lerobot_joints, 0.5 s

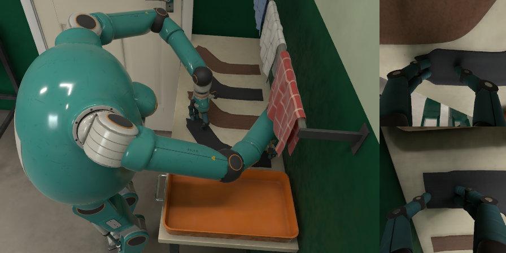R joints 65 26 -44 59 -125 91 59, 567 -146 798, 0 1 -100, -92 40 0, 45, tips 0 -32 145, 12 30 146, -12 30 147. L joints 78 43 -84 104 -105 74 -4, 402 91 802, 0 -1 -100, 12 -99 1, 45, tips 0 32 145, 12 -31 146, -12 -31 146. Torso joints 482. Base. Camera -3 -758 1760, 27 63 -72, 93 -35 4
{"right_j1.pos": 65.4, "right_j2.pos": 25.9, "right_j3.pos": -43.9, "right_j4.pos": 58.9, "right_j5.pos": -124.6, "right_j6.pos": 91.2, "right_j7.pos": 58.9, "right_grip.pos": 36, "right_thumb_x.pos": 0.0, "right_thumb_y.pos": -32.1, "right_thumb_z.pos": 145.2, "right_index_x.pos": 11.5, "right_index_y.pos": 30.2, "right_index_z.pos": 146.4, "right_middle_x.pos": -11.5, "right_middle_y.pos": 30.4, "right_middle_z.pos": 146.5, "left_j1.pos": 78.2, "left_j2.pos": 43.4, "left_j3.pos": -84.4, "left_j4.pos": 104.1, "left_j5.pos": -105.0, "left_j6.pos": 74.0, "left_j7.pos": -3.9, "left_grip.pos": 36, "left_thumb_x.pos": 0.0, "left_thumb_y.pos": 31.6, "left_thumb_z.pos": 145.4, "left_index_x.pos": 11.5, "left_index_y.pos": -30.7, "left_index_z.pos": 146.5, "left_middle_x.pos": -11.5, "left_middle_y.pos": -30.7, "left_middle_z.pos": 146.5, "t1.pos": 481.5, "forward.pos": 0.0, "left.pos": 0.0, "turn_left.pos": 0.0}

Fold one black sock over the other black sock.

{"right_j1.pos": 65.1, "right_j2.pos": 25.7, "right_j3.pos": -44.1, "right_j4.pos": 58.7, "right_j5.pos": -124.7, "right_j6.pos": 90.7, "right_j7.pos": 59.0, "right_grip.pos": 36, "right_thumb_x.pos": 0.0, "right_thumb_y.pos": -31.3, "right_thumb_z.pos": 146.2, "right_index_x.pos": 11.5, "right_index_y.pos": 30.9, "right_index_z.pos": 146.6, "right_middle_x.pos": -11.5, "right_middle_y.pos": 30.9, "right_middle_z.pos": 146.6, "left_j1.pos": 77.8, "left_j2.pos": 43.0, "left_j3.pos": -84.7, "left_j4.pos": 103.6, "left_j5.pos": -105.6, "left_j6.pos": 73.6, "left_j7.pos": -4.0, "left_grip.pos": 36, "left_thumb_x.pos": 0.0, "left_thumb_y.pos": 31.3, "left_thumb_z.pos": 145.4, "left_index_x.pos": 11.5, "left_index_y.pos": -30.0, "left_index_z.pos": 146.6, "left_middle_x.pos": -11.5, "left_middle_y.pos": -30.0, "left_middle_z.pos": 146.6, "t1.pos": 480.8, "forward.pos": -0.2, "left.pos": 0.2, "turn_left.pos": 0.0}
